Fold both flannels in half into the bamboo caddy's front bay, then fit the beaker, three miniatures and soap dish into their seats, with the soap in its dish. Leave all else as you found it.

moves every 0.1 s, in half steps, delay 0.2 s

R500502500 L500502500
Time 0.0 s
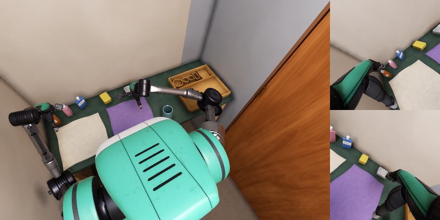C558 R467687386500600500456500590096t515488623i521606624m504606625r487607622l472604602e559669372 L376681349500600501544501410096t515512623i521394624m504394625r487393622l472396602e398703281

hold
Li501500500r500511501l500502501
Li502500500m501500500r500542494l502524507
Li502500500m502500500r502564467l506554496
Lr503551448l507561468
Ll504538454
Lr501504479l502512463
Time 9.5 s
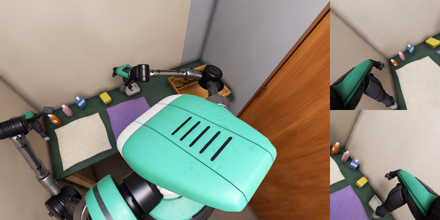C558 R452676400486598514426480564096t515488623i524605624m506606625r490540566l479539560e559655396 L374669331500600501565501424096t515512623i523394624m506394625r490460567l479461559e412688264

R528534496486514486500
R518522498490508490500
R508512498
hold
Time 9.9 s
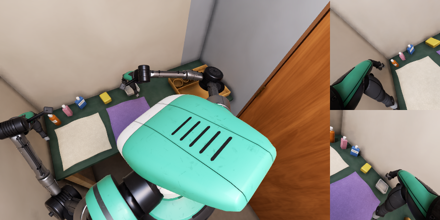C558 R460684399498600502433497575096t515488623i524605624m506606625r490540566l479539560e560656396 L375669331500600501565501424096t515512623i523394624m506394625r490460567l479461559e412688264

hold
hold
R492508490t500505501i500491501m500494500 L500512500t500495501i501509501m500506500
R478518480500502500500t500511501i500486501m500489500 L498524502500502500500t500489501i501514501m500511500e498500480
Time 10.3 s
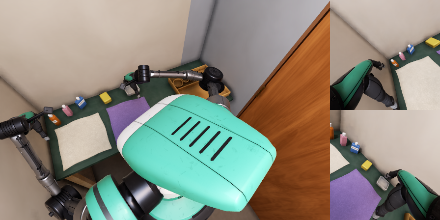C558 R461685399500600500434499575096t515488623i524605624m506606625r490540566l479539560e560656396 L375669331500600501565501424096t515512623i523394624m506394625r490460567l479461559e412688264

R456536464t500511501i500486500m500488500 L494546502500504500500t500489501i500514500m500512500e498506462
R438548452t500512500i500489500m500488500 L490564502500504500500t500488500i500511500m500512500e508516462
R428558440t500512500i500488500m500488500 L490582506500506500500t500488500i500512500m500512500
R422560438t500513500i500487500m500488500 L488590508500506500500t500487500i500513500m500512500
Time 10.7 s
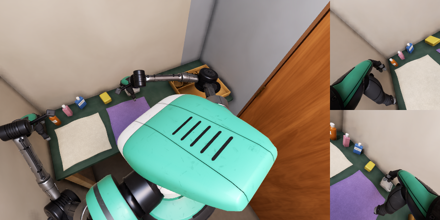C558 R453691392500600500434500575076t515500624i524589625m506593625r490540566l479539560e551660395 L374678331500600501563501422076t515500624i524411625m506407625r490460567l479461559e413690258

R422562436t500513500i500495500m500488500 L490596508500506500500t500487500i500505500m500512500
R422562436t500504500i500496500m500495500 L490596506502506500500t500496500i500505500m500505500
R422562434502500502500t500503500i500498500m500495500e416522466 L490596506502508500500t500497500m500505500
R422562434t500503500 L490596506500508500500t500497500
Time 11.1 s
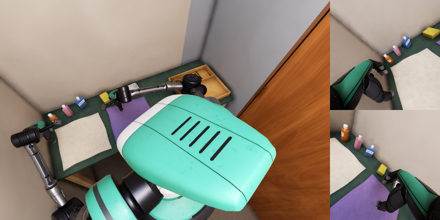C558 R436704379500600500434500575050t515514624i524579625m506579625r490540566l479539560e533667390 L371697333500600501560501420050t515486624i524421625m506421625r490460567l479461559e419696252

R420562436t500508499i500496499m500495499r500500499l500500499 L490594506500508502500t500492499i500503499m500505499r500499499
R424562438t500501500i500499500m500499500r500500499 L490590506502506502500t500499500i499500500m501501500
R434564444t500505500i500497500m500497500 L492580506t500495500i500503500m500503500
R448564456t500498500i500501500m500501500r500500501 L496568504500502500500t500502500i500499500m500499500
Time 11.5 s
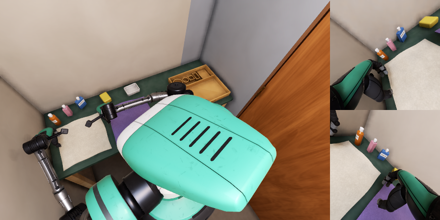C558 R420716365500600501434499575041t515519624i524575625m506575625r490540566l479539559e516672380 L369716335500600501555501416041t515481624i524425625m506425625r490460566l479461559e424700248

R468554474t500499500i500501500r500500501l500500501e472510470 L500550500t500501500m500499500
R488540492 L502532500i500498500
R498524500 L502516500
hold
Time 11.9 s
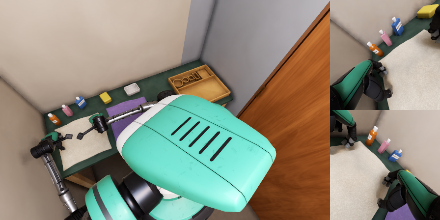C558 R412727359500600501434499575043t515518624i524576625m506576625r490540566l479539560e508675373 L368727335500600501554501416043t515482624i524424625m506424625r490460566l479461559e427702247

hold
hold
R502506500 L500506500
R502514502500498500500 L498514500
R500520502 L498522502
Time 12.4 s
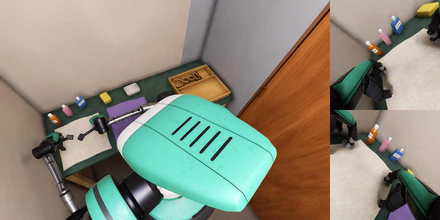C558 R412728359499600501434499575043t515518624i524576625m506576625r490540566l479539560e509676372 L368728335500600501554501416044t515482624i524424625m506424625r490460566l479461559e427702247

R500522502 L500524502502498500500
R500518500498498500500 L500520500
R500514500 L498514500
R500510500t500505500i500495500m500495500 L500512500t500494500i500505500m500505500
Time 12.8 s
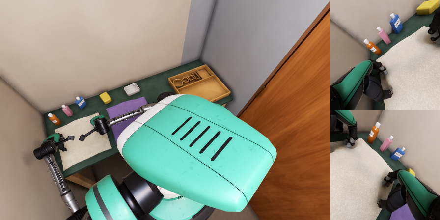C558 R412732359499600501434499575043t515518624i524576625m506576625r490540566l479539560e509677372 L368732336500600502555501416044t515482624i524424625m506424625r490460566l479461559e428703247

Rt500511500i500489500m500489500 Lt500489500i500510500m500511500
R500510500t500504500i500498500m500499500r500500499l500500499 L500510498t500496500i500501500m500501500
Rt500512498i499496499m500497499r500500497l500500498 Lt501488498i499504499m500504499r500500498l500499498
Rt501519496i499493498m500494498l501500497 Lt502480496i499506499m500507498r500500497l500500497
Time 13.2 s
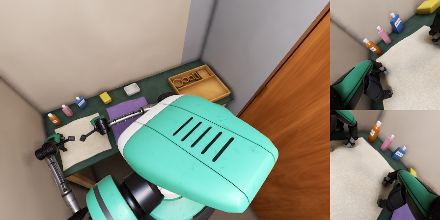C558 R412732359499600500433499574036t515520625i524571626m506571625r490540566l479539560e509677372 L368732336499600502555502416038t515482625i524429625m506429625r490460566l479461559e428703247

Rr500500497 Li499508499l501500497
Rr500500497l501501497 Lr500500497l501500497
Rt501508498i499493499m500495499r500500497 Lt500491498i500506499m499506499r500500497
Rt501506498m500495499r500500497l500500498 L500508498i500506499l500500498
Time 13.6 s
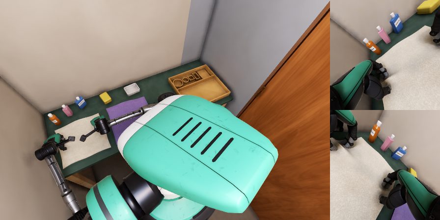C558 R412733359499600500433499574018t516534622i523567624m506567624r490540563l479539557e509678372 L368732336499600502555502416018t516466622i523433625m507433624r490460563l479461556e428703247

Ri499494499r500500497l500500498 Lt500496499i500506499m500505499r500500497l500500498
Rt500503499i500494499m500496499l500500498 Lt500497499i499506499m500505499l500500498
Rt500503500m500497500r500501497l500501498 Lt500497500i499506499m500505499r500499497l500499498
Ri500494499m500497500l500501498 Lt500497500i499506499
